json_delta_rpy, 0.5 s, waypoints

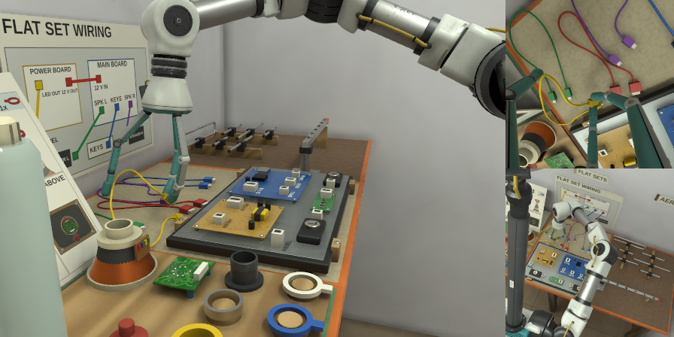R 694 86 793, 5 11 -99, -85 -52 -10, 69, tips 0 -96 198, 7 4 202, -12 14 202. Base. Camera 321 669 1042, 32 -90 -29, -94 -33 1

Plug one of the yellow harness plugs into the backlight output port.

{"arm": {"position": {"x": 2.4, "y": -0.8, "z": -27.0}, "rotation": {"roll": -4.1, "pitch": -0.2, "yaw": -4.9}, "grip": 0.31, "thumb": {"thumb_x": 0.0, "thumb_y": 0.2, "thumb_z": 0.1}, "index": {"index_x": -7.5, "index_y": 0.7, "index_z": -2.0}, "middle": {"middle_x": 8.6, "middle_y": -3.7, "middle_z": -2.4}}}
